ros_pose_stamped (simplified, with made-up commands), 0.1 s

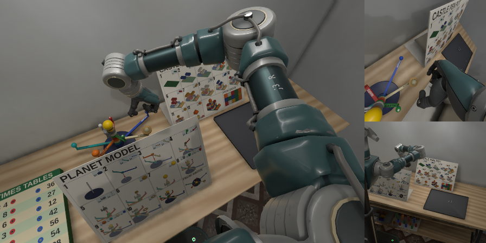R 550 -81 193, -9 29 -95, 24 -92 -31, 29, tips 17 16 107, 16 77 108, 6 43 74, -10 40 66, -21 39 59. Base. Head -26 54. Camera 120 -35 705, 53 -25 -81, -44 -90 0
pose: {position: {x: 0.5497, y: -0.0810, z: 0.1927}, orientation: {x: -0.980, y: -0.127, z: 0.027, w: 0.154}}
gripper: {position: 0.0291}
thumb: {thumb_x: 0.0165, thumb_y: 0.0160, thumb_z: 0.1073}
index: {index_x: 0.0160, index_y: 0.0768, index_z: 0.1079}
middle: {middle_x: 0.0063, middle_y: 0.0434, middle_z: 0.0741}
ring: {ring_x: -0.0100, ring_y: 0.0402, ring_z: 0.0662}
little: {little_x: -0.0213, little_y: 0.0394, little_z: 0.0591}
base: {forward: 0.0000, left: 0.0000, turn_left: 0.000}
head: {pan: -0.452, tilt: 0.943}

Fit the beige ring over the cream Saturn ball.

pose: {position: {x: 0.5497, y: -0.0817, z: 0.1911}, orientation: {x: -0.980, y: -0.126, z: 0.027, w: 0.153}}
gripper: {position: 0.0290}
index: {index_x: 0.0156, index_y: 0.0769, index_z: 0.1079}
middle: {middle_x: 0.0063, middle_y: 0.0434, middle_z: 0.0742}
little: {little_x: -0.0210, little_y: 0.0393, little_z: 0.0592}
